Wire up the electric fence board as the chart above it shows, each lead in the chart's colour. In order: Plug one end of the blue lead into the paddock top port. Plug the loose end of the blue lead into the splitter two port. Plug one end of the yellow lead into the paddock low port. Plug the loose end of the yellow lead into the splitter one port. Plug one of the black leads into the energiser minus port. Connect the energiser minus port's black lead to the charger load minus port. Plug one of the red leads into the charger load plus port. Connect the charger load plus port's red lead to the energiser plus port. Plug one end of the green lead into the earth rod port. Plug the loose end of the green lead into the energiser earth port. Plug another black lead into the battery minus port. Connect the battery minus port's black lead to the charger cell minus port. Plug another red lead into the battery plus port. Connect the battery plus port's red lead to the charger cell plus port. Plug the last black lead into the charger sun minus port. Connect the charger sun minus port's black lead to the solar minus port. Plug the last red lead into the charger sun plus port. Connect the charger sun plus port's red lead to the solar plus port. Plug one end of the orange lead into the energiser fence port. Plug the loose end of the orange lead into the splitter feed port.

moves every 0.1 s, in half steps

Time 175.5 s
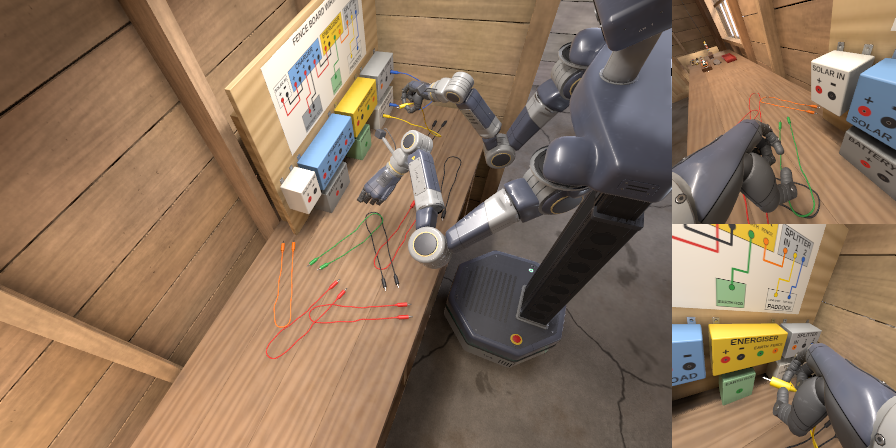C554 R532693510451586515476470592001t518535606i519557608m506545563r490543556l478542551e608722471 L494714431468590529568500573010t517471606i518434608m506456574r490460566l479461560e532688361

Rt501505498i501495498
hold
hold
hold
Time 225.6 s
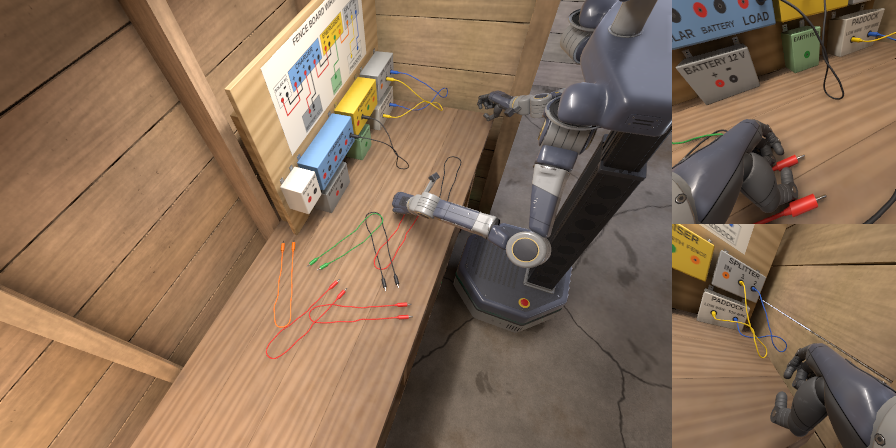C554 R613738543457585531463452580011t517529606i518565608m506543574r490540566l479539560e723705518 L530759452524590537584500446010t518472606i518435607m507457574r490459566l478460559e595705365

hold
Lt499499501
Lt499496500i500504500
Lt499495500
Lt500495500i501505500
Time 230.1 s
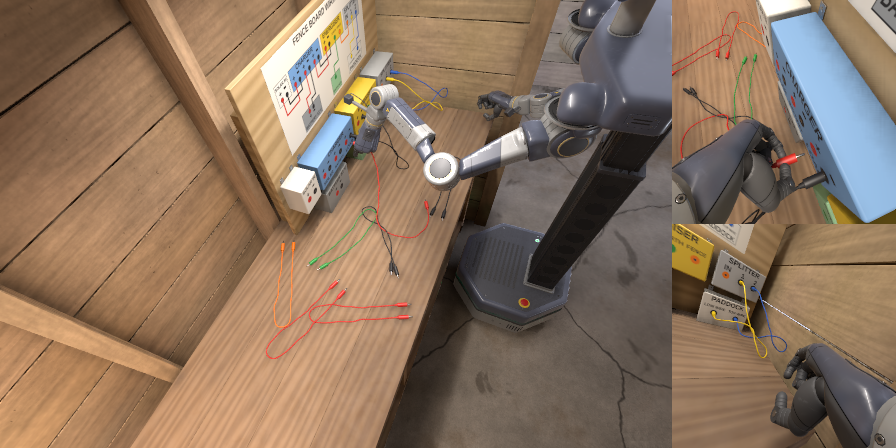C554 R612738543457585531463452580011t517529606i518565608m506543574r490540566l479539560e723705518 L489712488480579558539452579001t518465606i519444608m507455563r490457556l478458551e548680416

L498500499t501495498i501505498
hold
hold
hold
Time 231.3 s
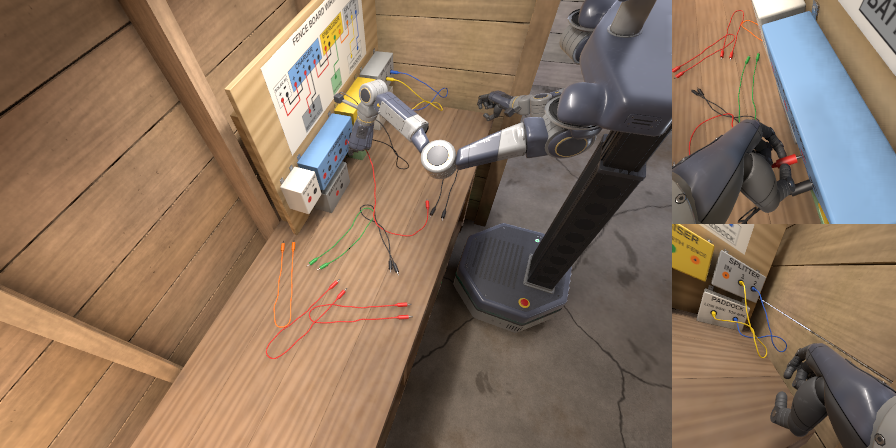C554 R613738543457585531463452580011t517529606i518565608m506543574r490540566l479539560e723705518 L484712490483582555532452582001t517466606i519443608m507455563r490457556l478458551e547675423

Li501506497
Lt502493497i501507496
Lt502492496i501509495
Lt502491496
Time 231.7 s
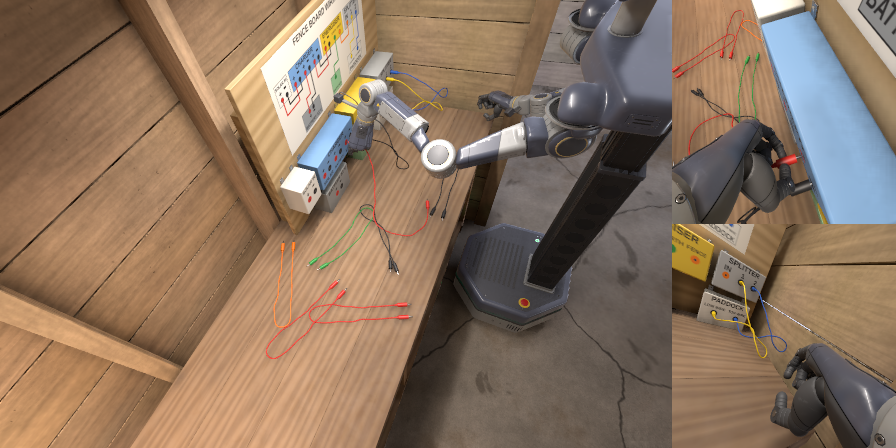C554 R613738543457585531463452580011t517529606i518565608m506543574r490540566l479539560e723705518 L484712490483582555532452581001t517465606i519444608m507455563r490457556l478458551e547675423

L497498501t503487493i502513492m500501501
L494498504t504478486i504520485r500500501l501501501
L491496507t506471479i507526478
L487494510
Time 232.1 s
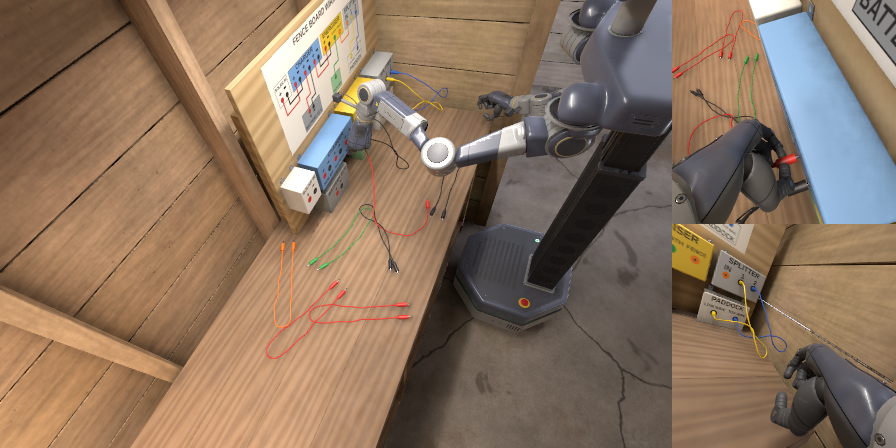C554 R613738543457585531463452580011t517529606i518565608m506543574r490540566l479539560e723705518 L483712491484582555532452582000t517464606i518443608m507456563r490458557l479459552e547674425

L487492512i507527477r500499499
L484490513m500499499l500499499
L481490516t506473480
L481492514
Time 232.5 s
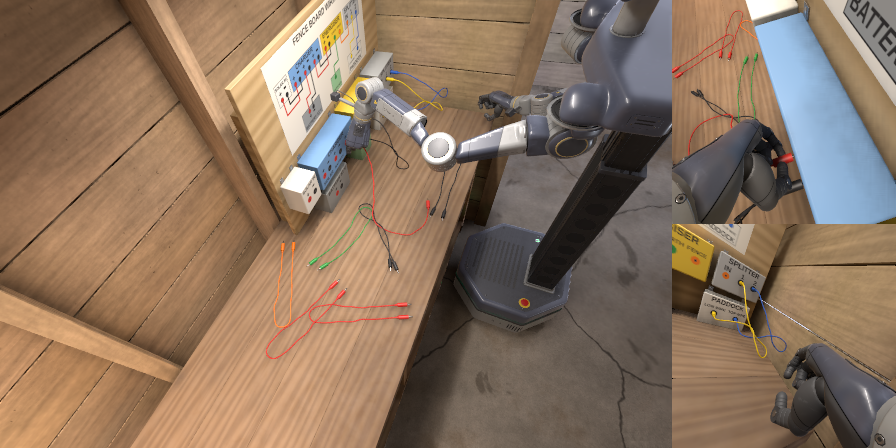C554 R613738543456585531463452580011t517529606i518565608m506543574r490540566l479539560e723705518 L482711492484582555531452582000t515461605i518441608m507455563r490457556l478458551e547673428

L485492511
hold
L493492506
L500496500
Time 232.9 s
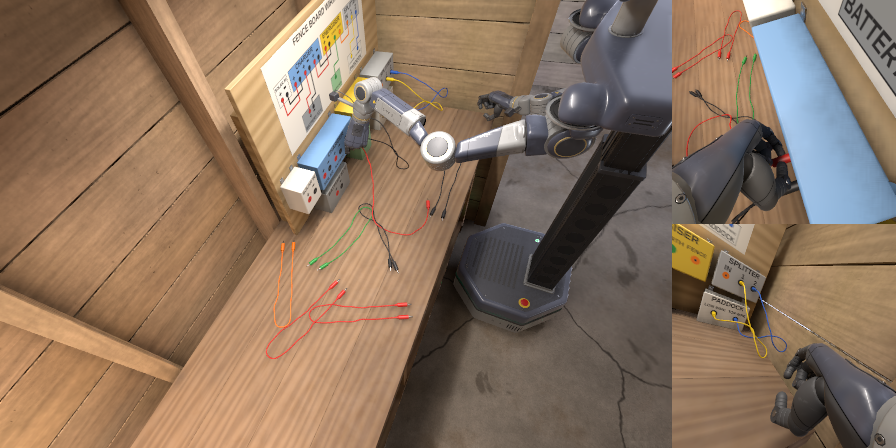C554 R613738543457585531463452580011t517529606i518565608m506543574r490540566l479539560e723705518 L481711492483582555531451582000t515461605i518440608m507455563r490457556l478458551e547673429

L505500493
L508500490
L509502489
L509500489
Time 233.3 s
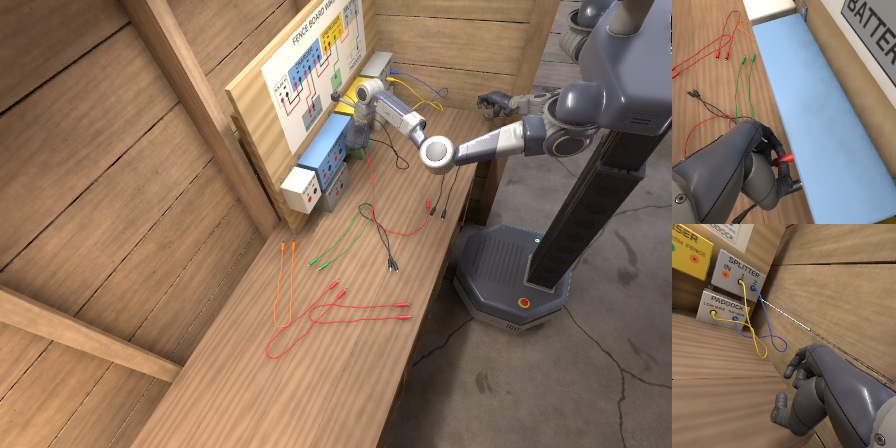C554 R612738544457585531463452580011t517529606i518565608m506543574r490540566l479539560e723705518 L482712492483581556533451581000t517462606i518441608m507455563r490457556l478458551e547674426

Lt505475479
hold
hold
L503496497500500500500
hold
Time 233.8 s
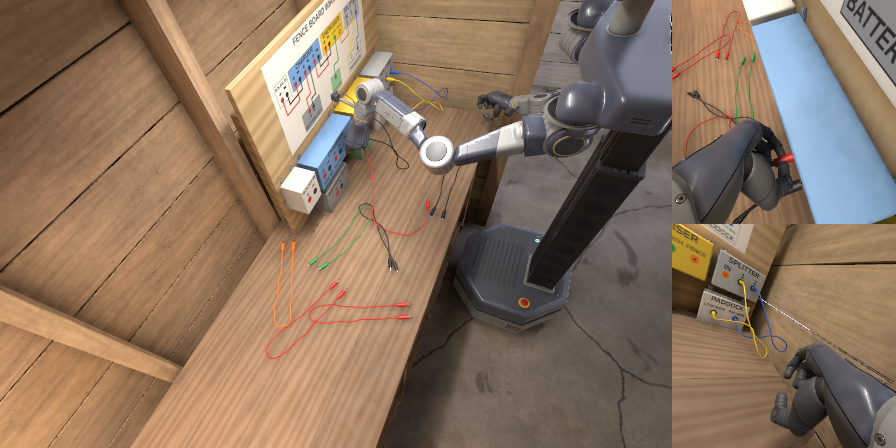C554 R612738544457585531463452580011t517529606i518565608m506543574r490540566l479539560e723705518 L482712492484582556533451581000t517462606i518441608m507455563r490457556l478458551e547674426

hold
hold
L503498499500500500500
hold
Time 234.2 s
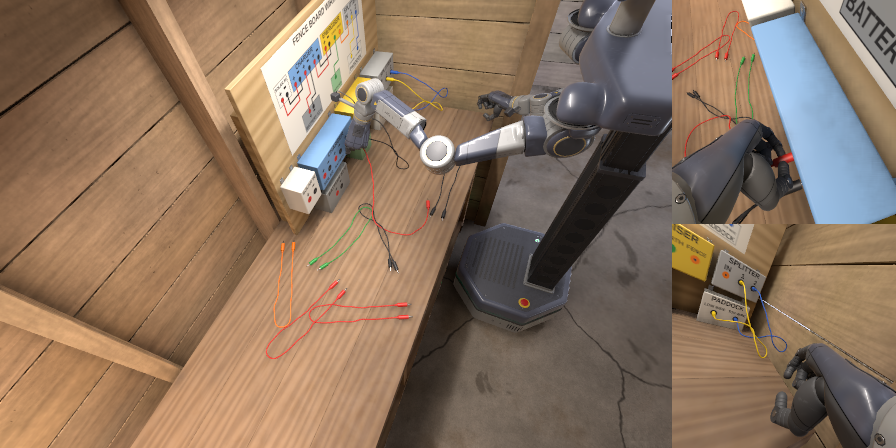C554 R612738543457585531463452580011t517529606i518565608m506543574r490540566l479539560e723705518 L482712492484581556533451581000t517462605i518441608m507455563r490457556l478458551e547674426

hold
hold
L503498499
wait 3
Lt504478484i506525482
Lt501491495i502511495
Lt500501500i500500501
Lt501502500i500498500
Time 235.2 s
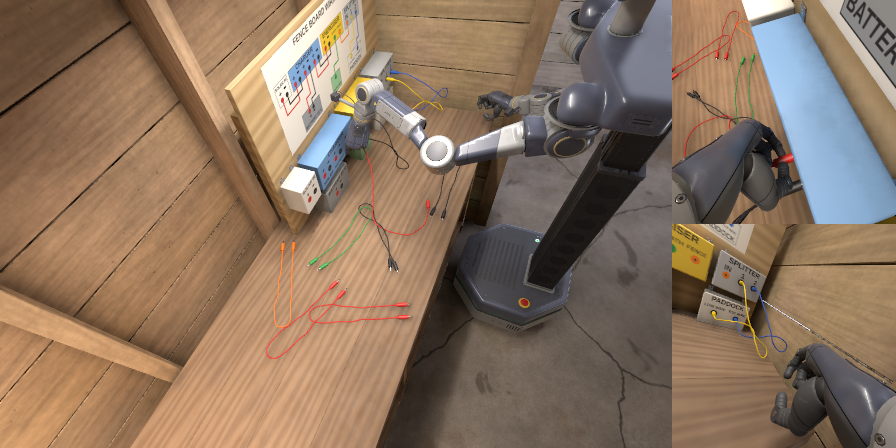C554 R612738543457585531463452580011t517529606i518565608m506543574r490540566l479539560e723705518 L482712492484581556533451581000t516463606i518441609m507455563r490457556l478458551e547674426

Lt501503500i500497499
Lt501504500i500497499
Lt500507501i499495499m500501505r500500503l500500502
Li499495499m500501506r500502506l501502505
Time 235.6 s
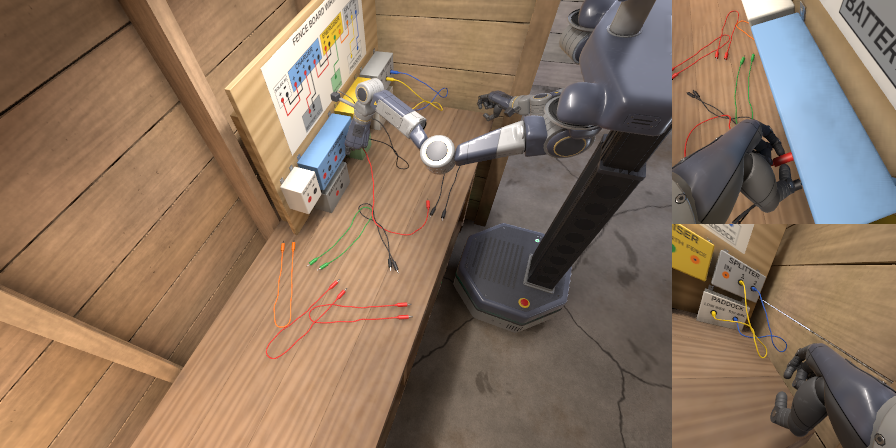C554 R612738543457585531463452580011t517529606i518565608m506543574r490540566l479539560e723705518 L482712492484581556533451581006t517467606i518436608m507455564r490457557l478458551e547674426

Lt500504500i499497499m500500506r500501504l501504505
Li500501500m499500506r500502505l501502505
Lm499501505r500502503l500500503
L504494491t501500500m500501504r500502503l500500503
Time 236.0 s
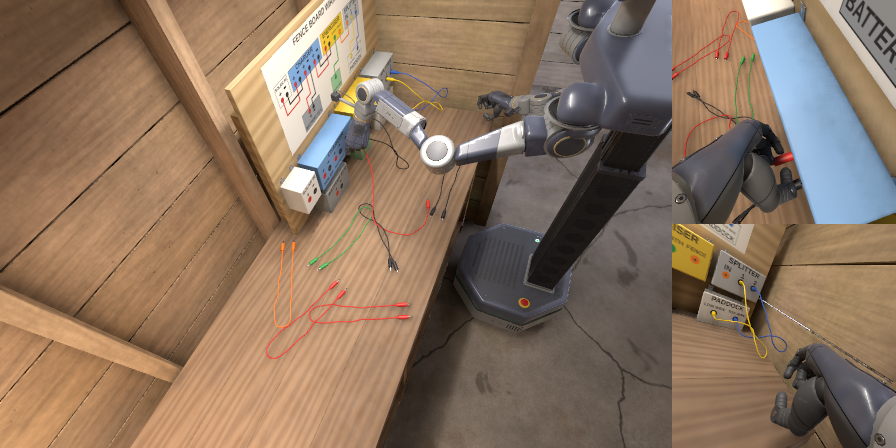C554 R612738543457585531463452580011t517529606i518565608m506543574r490540566l479539560e723705518 L482712492484581556533451581011t517471606i517434608m506456572r490459563l479461557e547674426

L506488481498498499500m500500502r500500502
L509480478r500500502
L512472481500502500500m500500501
L526468478499506502500r500500501
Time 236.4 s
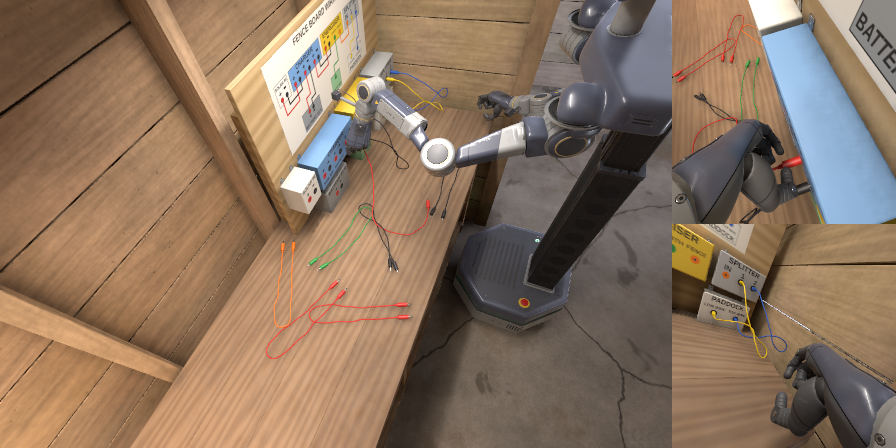C554 R612738543457585531463452580011t517529606i518565608m506543574r490540566l479539560e723705518 L483708488484582555533452581010t518471606i517435608m506456574r490460565l479461559e546674423

L544466470498508506500
L564472459497516514500e505522429
L577480447497524518500e514532411
L589486441497530523500e524538402
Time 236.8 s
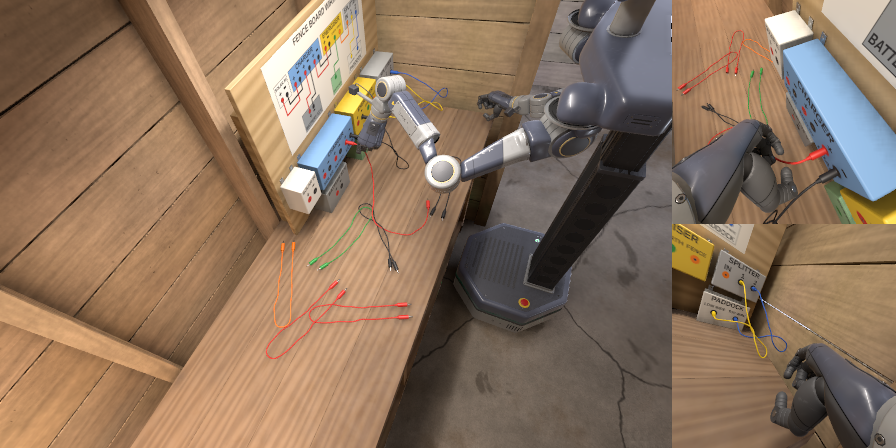C554 R612738544457585531463452580011t517529606i518565608m506543574r490540566l479539560e723705518 L496702480483582555546457578010t518471606i517435608m506457574r490460566l479461559e548678408

L596488438500534526500e537544396
L599494436500538526500e552550394
L598498434502540527500e568548391
L592512438502544522500e585550396
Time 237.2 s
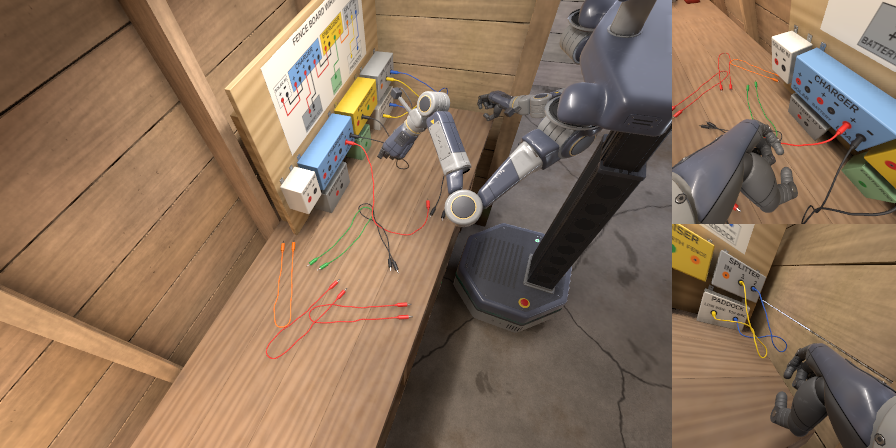C554 R612738543457585531463452580011t517529606i518565608m506543574r490540566l479539560e723705518 L516700467482578560573469561010t518471606i517435608m506457574r490460566l479461559e559688385

L583530443497546518500e602552401
L570550450491546516500e613546412
L557568456488546513500e619538425
L549580464485546511500e616524437
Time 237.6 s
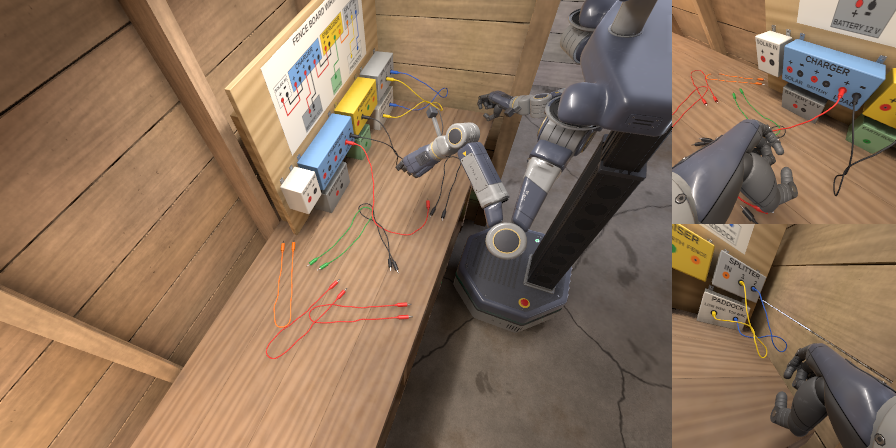C554 R612738543457585531463452580011t517529606i518565608m506543574r490540566l479539560e723705518 L532711456493579561592482534010t518471606i517435608m506457574r490460566l479461559e583698366

L544588466482544512500e608506446
L541592467480544513500e597492451
L540596464481544514500e583470454
L536592469484538513500e549444453
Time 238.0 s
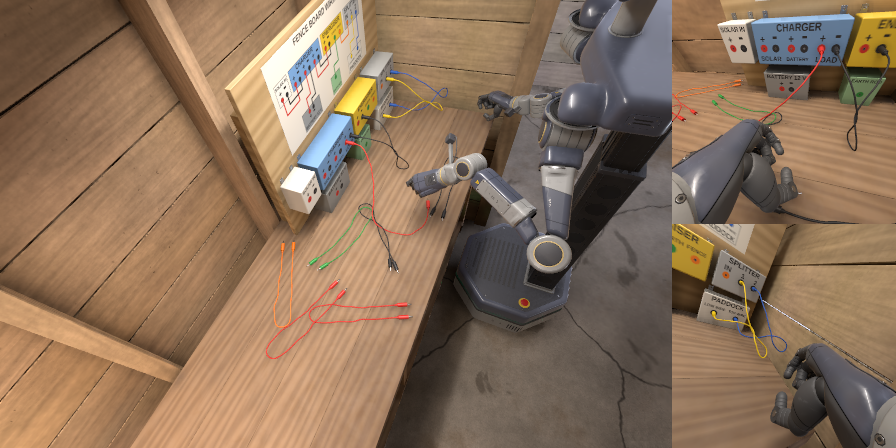C554 R613738543457585531463452580011t517529606i518565608m506543574r490540566l479539560e723705518 L541731448504587550600494503010t518471606i517435608m506457574r490460566l479461559e605697355

L529582475489530511500e516436461
L519566486493520508500e493450475
L509546495e484474491
L502526501500502500500e486490498
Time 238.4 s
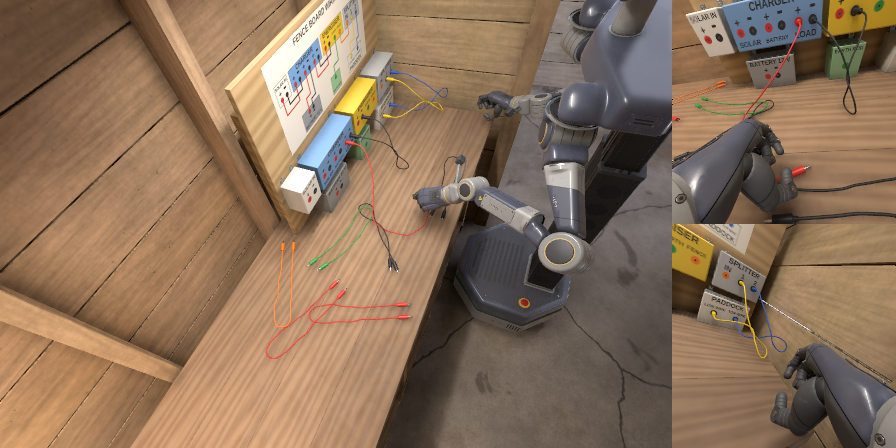C554 R613738543457585531463452580011t517529606i518565608m506543574r490540566l479539560e723705518 L546746444506590543599500488010t518471606i517435608m506457574r490460566l479461559e605687350

L502510501
L502502501
hold
hold
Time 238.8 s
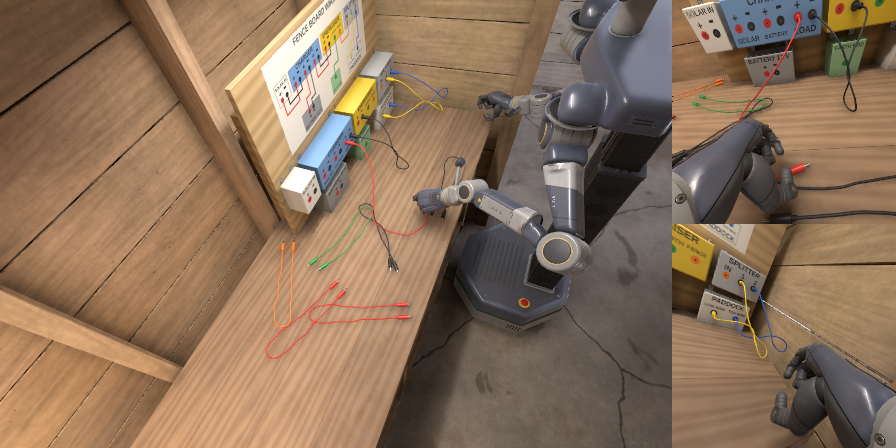C554 R613738543457585531463452580011t517529606i518565608m506543574r490540566l479539560e723705518 L546747444506590544599499488010t518471606i517435608m506457574r490460566l479461559e605687350

L500502500
L501514507493498501500
L501528513486498503500e483534521
L502532516486498503500e472528521
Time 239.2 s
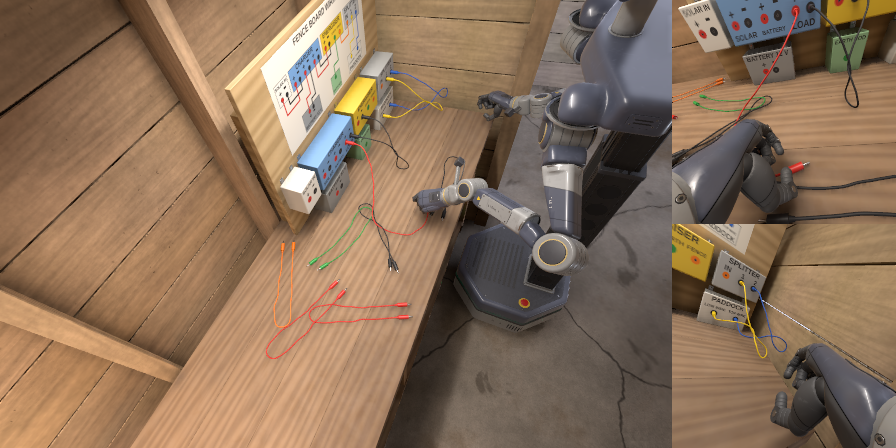C554 R613738543457585531463452580011t517529606i518565608m506543574r490540566l479539560e723705518 L546751446505592539599500488010t518471606i517435608m506457574r490460566l479461559e603691352

L502528512488496502500e475520518
L502522505493498501500
L501518503
L491514501
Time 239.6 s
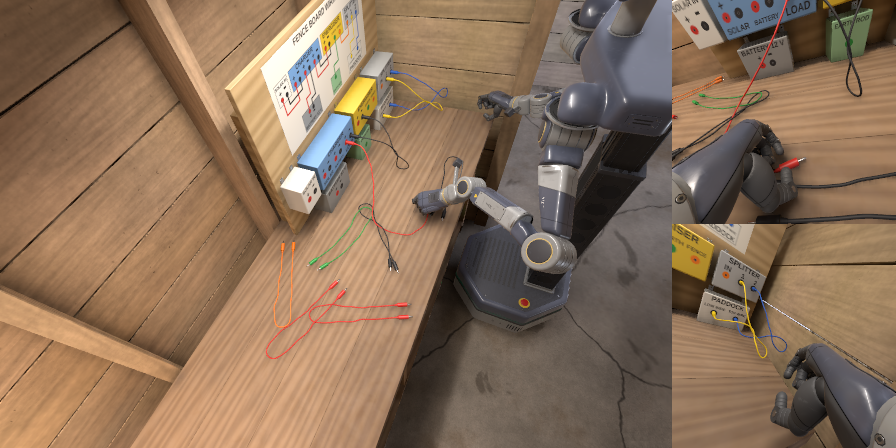C554 R612738543457585531463452580011t517529606i518565608m506543574r490540566l479539560e723705518 L546756447503594534599500490010t518471606i517435608m506457574r490460566l479461559e600694355

L481510503
L477504504
L475504503
L475504503
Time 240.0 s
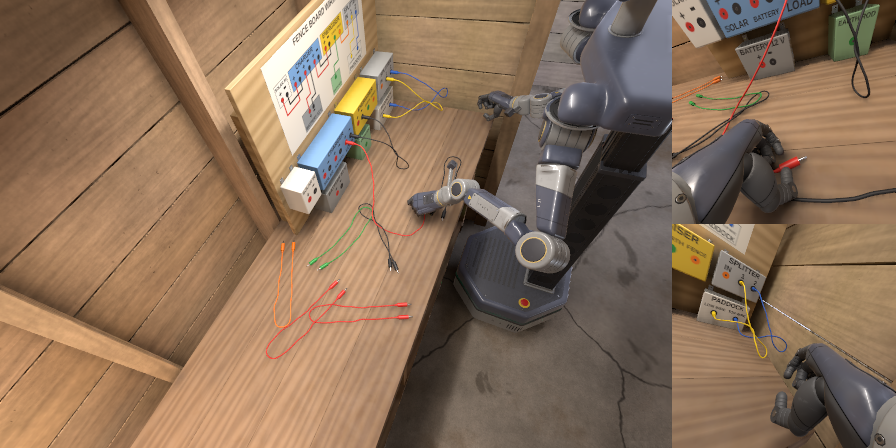C554 R612738543457585531463452580011t517529606i518565608m506543574r490540566l479539560e723705518 L541758448504594534599500490010t518471606i517435608m506457574r490460566l479461559e597695356

L478506502
L485506500
L491506501
L497504501
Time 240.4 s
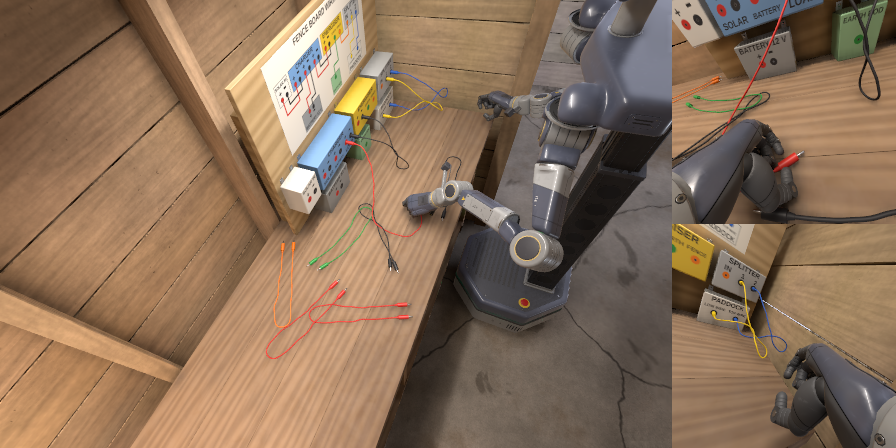C554 R612738543457585531463452580011t517529606i518565608m506543574r490540566l479539560e723705518 L537759448504594534599500490010t518471606i517435608m506457574r490460566l479461559e594695357

L500502500
hold
Lt499500501
L502500501498496499500
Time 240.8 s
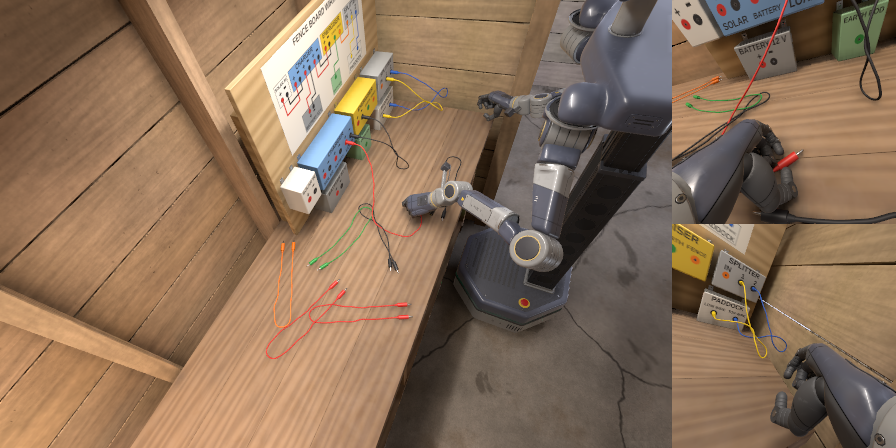C554 R613738543457585531463452580011t517529606i518565608m506543574r490540566l479539560e723705518 L537760448503594534599500490010t518471606i518435608m506457574r490460566l479461559e594695357

L504500500498484499500
L504500500500474500500
L504500500500480500500t500501501
hold
